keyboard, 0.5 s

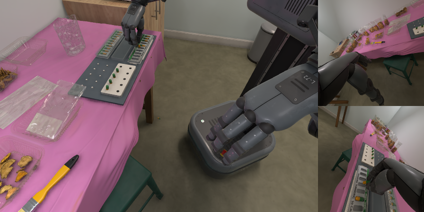R -92 407 669, -1 100 -2, -53 -2 -85, 3, tips 16 36 124, 24 57 125, 6 54 124, -13 40 62. L 153 270 162, 0 100 0, 93 0 37, 96, tips 17 13 122, 29 -106 123, 6 -107 125, -18 -107 121. Camera 1206, 0 78 62, 100 -1 0

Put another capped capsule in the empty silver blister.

R> d8 f11 w17 k1 e2 l6 x3
